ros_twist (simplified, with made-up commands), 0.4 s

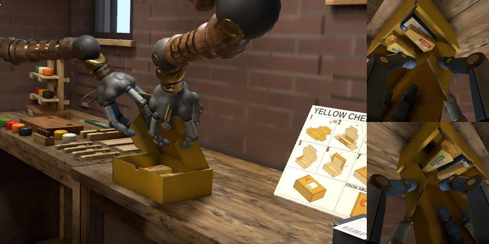R 513 -18 186, 37 47 -80, -20 88 42, 66, tips 0 -42 179, 42 0 179, 0 43 179, -43 0 179. L 481 170 184, 52 -31 -80, -12 90 -42, 67, tips 0 43 179, 43 0 178, -1 -44 179, -43 0 179. Base. Camera -165 -1270 452, 48 86 -16, 88 -48 4

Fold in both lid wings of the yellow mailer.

right_twist: {linear: {x: -0.025, y: -0.011, z: -0.028}, angular: {x: 0.16, y: -0.18, z: 0.07}}
right_gripper: {position: 0.064}
right_thumb: {thumb_x: 0.000, thumb_y: 0.000, thumb_z: 0.000}
right_index: {index_x: 0.000, index_y: 0.000, index_z: 0.000}
right_middle: {middle_x: 0.000, middle_y: 0.000, middle_z: 0.000}
right_ring: {ring_x: 0.000, ring_y: 0.000, ring_z: 0.000}
left_twist: {linear: {x: -0.029, y: 0.000, z: -0.030}, angular: {x: -0.07, y: -0.23, z: -0.08}}
left_gripper: {position: 0.064}
left_thumb: {thumb_x: 0.000, thumb_y: 0.000, thumb_z: 0.000}
left_index: {index_x: 0.000, index_y: 0.000, index_z: 0.000}
left_middle: {middle_x: 0.000, middle_y: 0.000, middle_z: 0.000}
left_ring: {ring_x: 0.000, ring_y: 0.000, ring_z: 0.000}
cmd_vel: {linear: {x: 0.000, y: 0.000}, angular: {z: 0.000}}
